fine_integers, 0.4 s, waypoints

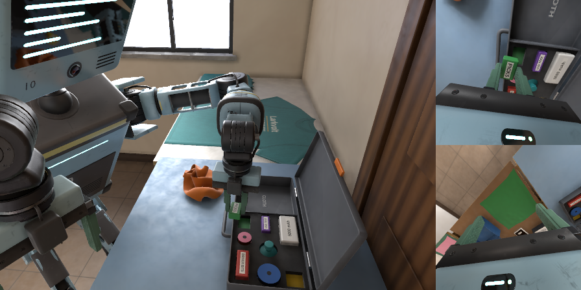R 487 -217 258, 0 0 -100, 0 100 0, 110. L 521 191 90, -1 1 -100, 92 40 0, 29. Base. Camera 818 -294 603, -51 70 -50, 81 59 0
48742,-21697,25793,7,-31396,-36,11000,52148,19064,8982,-17172,-26200,-51,2895,0,0,0

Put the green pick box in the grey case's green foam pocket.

48794,-21757,25785,-10,-31416,7,11000,54300,20868,8982,-15832,-27034,-55,0,-42,14,1
